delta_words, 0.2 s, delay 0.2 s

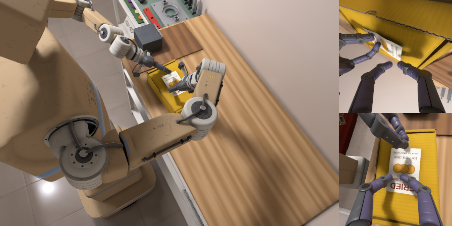R 74 844 544, -39 84 36, 81 14 56, 16, tips 0 -15 146, 0 18 147. L 39 823 621, 80 59 1, -41 53 74, 10, tips 0 12 145, 0 -14 147. Base. Camera 936, 5 90 44, 100 -6 0

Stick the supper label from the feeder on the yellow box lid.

R right 2 down 9 near 5 tipnear 1 open 16t500500500i500515504 L right 2 tipaway 0 open 2t500503501i500501499 B500500500
